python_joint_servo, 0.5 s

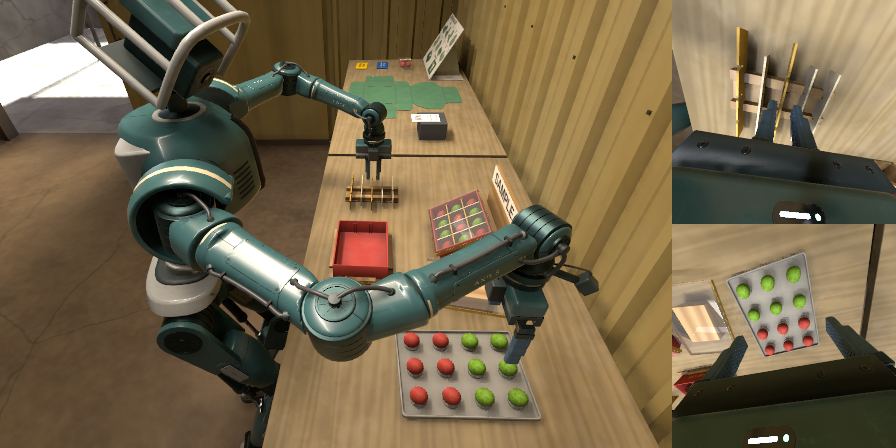R joints 84 50 -74 67 82 -100 30, 551 -398 187, -1 0 -100, -26 -97 0, 110. L joints 90 53 -104 90 -90 75 -68, 494 305 77, 0 -1 -100, 97 -26 0, 20. Torso joints 412. Base. Camera 224 -758 746, 10 78 -62, 99 -16 -4
right.servo_j([1.464, 0.878, -1.285, 1.162, 1.427, -1.741, 0.520])
right.gripper.move(0.110)
left.servo_j([1.565, 0.931, -1.823, 1.579, -1.572, 1.310, -1.181])
left.gripper.move(0.020)
torso.move(0.412)
base.move(0.000, 0.000, 0.000)

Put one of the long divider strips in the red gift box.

left.servo_j([1.531, 0.918, -1.833, 1.597, -1.600, 1.273, -1.137])
